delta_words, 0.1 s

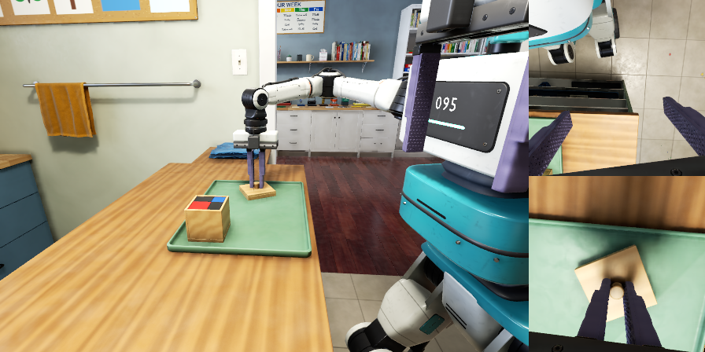R -27 312 816, 0 100 0, 99 0 -15, 19. L 203 82 291, 0 100 0, 10 0 -100, 128. Base. Camera 350, 0 33 94, 100 1 0

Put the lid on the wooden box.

R left 3 up 22 near 7 cw 1 close 3 L right 0 B500500500
